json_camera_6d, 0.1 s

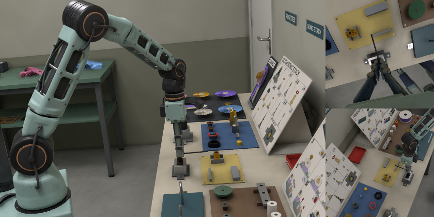R 57 141 1366, 10 95 31, -10 32 -94, 3. Base. Camera 646, -10 -94 -31
{"arm": {"position": [0.057, 0.141, 1.366], "rotation": [0.990, -0.062, -0.127, -0.100, 0.319, -0.942], "gripper": 0.003}, "base": [0.000, 0.000, 0.000]}

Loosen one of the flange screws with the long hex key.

{"arm": {"position": [0.056, 0.140, 1.368], "rotation": [0.930, -0.199, 0.309, 0.355, 0.265, -0.896], "gripper": 0.000}, "base": [0.000, 0.000, 0.000]}
